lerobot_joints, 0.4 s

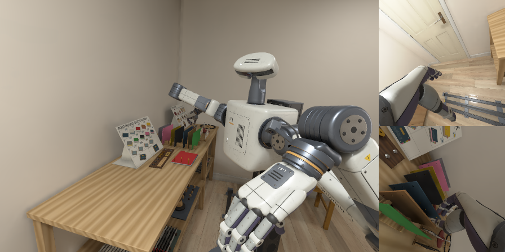R joints 115 45 90 106 130 62 35, 41 -794 220, -38 -43 -82, 77 -64 -3, 13, tips 15 33 124, 24 61 126, 6 61 125, -10 40 66, -22 39 60. L joints -3 67 46 123 77 -103 16, 388 464 333, 0 0 -100, -100 0 0, 96, tips 15 12 123, 21 -106 124, 4 -106 125, -13 -107 122, -28 -104 102. Torso joints 689. Base. Camera 592 676 590, -32 -91 -25, -95 32 5
{"right_j1.pos": 115.1, "right_j2.pos": 45.5, "right_j3.pos": 89.9, "right_j4.pos": 105.5, "right_j5.pos": 129.9, "right_j6.pos": 61.6, "right_j7.pos": 34.9, "right_grip.pos": 13, "right_thumb_x.pos": 15.4, "right_thumb_y.pos": 32.9, "right_thumb_z.pos": 124.3, "right_index_x.pos": 23.9, "right_index_y.pos": 60.6, "right_index_z.pos": 125.7, "right_middle_x.pos": 6.3, "right_middle_y.pos": 60.9, "right_middle_z.pos": 125.1, "right_ring_x.pos": -10.2, "right_ring_y.pos": 40.3, "right_ring_z.pos": 65.9, "right_little_x.pos": -21.8, "right_little_y.pos": 38.6, "right_little_z.pos": 59.6, "left_j1.pos": -2.7, "left_j2.pos": 67.1, "left_j3.pos": 46.3, "left_j4.pos": 122.7, "left_j5.pos": 77.4, "left_j6.pos": -102.7, "left_j7.pos": 15.6, "left_grip.pos": 100, "left_thumb_x.pos": 15.0, "left_thumb_y.pos": 12.0, "left_thumb_z.pos": 123.1, "left_index_x.pos": 21.1, "left_index_y.pos": -105.7, "left_index_z.pos": 124.2, "left_middle_x.pos": 4.0, "left_middle_y.pos": -106.2, "left_middle_z.pos": 125.3, "left_ring_x.pos": -12.6, "left_ring_y.pos": -106.9, "left_ring_z.pos": 121.5, "left_little_x.pos": -28.2, "left_little_y.pos": -104.4, "left_little_z.pos": 102.2, "t1.pos": 689.4, "forward.pos": 0.0, "left.pos": 0.0, "turn_left.pos": 0.0}

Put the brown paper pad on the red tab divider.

{"right_j1.pos": 114.6, "right_j2.pos": 48.4, "right_j3.pos": 93.2, "right_j4.pos": 104.6, "right_j5.pos": 134.0, "right_j6.pos": 61.8, "right_j7.pos": 30.9, "right_grip.pos": 13, "right_thumb_x.pos": 15.4, "right_thumb_y.pos": 33.1, "right_thumb_z.pos": 124.2, "right_index_x.pos": 23.9, "right_index_y.pos": 60.4, "right_index_z.pos": 125.6, "right_middle_x.pos": 6.3, "right_middle_y.pos": 60.8, "right_middle_z.pos": 125.0, "right_ring_x.pos": -10.3, "right_ring_y.pos": 40.3, "right_ring_z.pos": 66.0, "right_little_x.pos": -21.3, "right_little_y.pos": 38.7, "right_little_z.pos": 59.3, "left_j1.pos": -2.7, "left_j2.pos": 67.1, "left_j3.pos": 46.5, "left_j4.pos": 122.7, "left_j5.pos": 77.4, "left_j6.pos": -102.9, "left_j7.pos": 15.5, "left_grip.pos": 100, "left_thumb_x.pos": 15.0, "left_thumb_y.pos": 12.0, "left_thumb_z.pos": 123.1, "left_index_x.pos": 21.1, "left_index_y.pos": -105.7, "left_index_z.pos": 124.2, "left_middle_x.pos": 4.0, "left_middle_y.pos": -106.2, "left_middle_z.pos": 125.3, "left_ring_x.pos": -12.6, "left_ring_y.pos": -106.9, "left_ring_z.pos": 121.5, "left_little_x.pos": -28.2, "left_little_y.pos": -104.4, "left_little_z.pos": 102.2, "t1.pos": 689.5, "forward.pos": -0.2, "left.pos": -0.2, "turn_left.pos": 0.0}
